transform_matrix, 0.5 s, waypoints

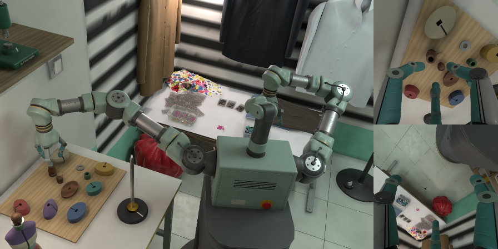R 380 -94 169, 0 0 -100, 0 100 0, 142, tips 0 -82 147, 71 41 147, -71 41 147. L 102 780 113, -1 -4 -100, 65 -76 2, 51, tips 0 33 147, 29 -17 146, -29 -17 147. Base. Camera -988 294 1191, 79 -3 -62, 3 -100 8
right matrix: -1.000 -0.001 -0.002 0.380 -0.001 1.000 -0.001 -0.094 0.002 -0.001 -1.000 0.169; gripper: 0.142; thumb: 0.000 -0.082 0.147; index: 0.071 0.041 0.147; middle: -0.071 0.041 0.147
left matrix: 0.758 0.652 -0.008 0.102 0.652 -0.757 -0.037 0.780 -0.030 0.023 -0.999 0.113; gripper: 0.051; thumb: 0.000 0.033 0.147; index: 0.029 -0.017 0.146; middle: -0.029 -0.017 0.147
base: 0.000 0.000 0.000

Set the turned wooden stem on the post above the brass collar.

right matrix: -1.000 0.000 -0.001 0.381 0.000 1.000 0.000 -0.095 0.001 0.000 -1.000 0.169
left matrix: 0.761 0.648 -0.001 0.115 0.648 -0.761 -0.016 0.806 -0.011 0.012 -1.000 0.101; middle: -0.029 -0.017 0.146
base: 0.000 0.000 -0.001
